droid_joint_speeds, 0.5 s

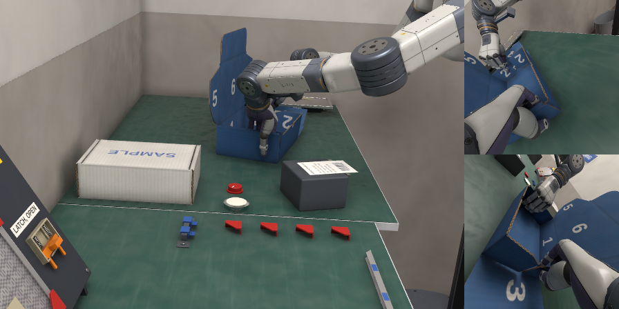R joints 12 33 -24 101 47 -47 -41, 552 -178 49, 37 -2 -93, 52 83 19, 0, tips 8 44 121, 17 53 126, 6 45 63, -10 43 56, -22 42 51. L joints 59 24 -78 65 96 -67 -75, 553 77 29, 3 10 -99, 28 95 11, 5, tips 16 -36 123, 20 -55 125, 4 -57 124, -12 -60 121, -28 -55 109. Torso joints 771. Camera 615 1524 520, 2 -94 -33, -100 -3 5

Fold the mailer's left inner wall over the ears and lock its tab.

[-0.14, -0.51, 0.15, 0.10, -1.10, -0.23, 0.77, 1.00, 0.000, 0.000, 0.000, 0.000, 0.000, 0.000, 0.000, 0.000, 0.000, 0.000, 0.000, 0.000, 0.000, 0.000, 0.000, 0.00, 0.00, 0.00, 0.00, 0.00, 0.00, 0.00, 1.00, -0.002, -0.004, -0.002, 0.000, 0.004, -0.002, 0.000, 0.003, 0.000, 0.000, 0.000, 0.000, 0.000, 0.005, 0.000, 0.000]
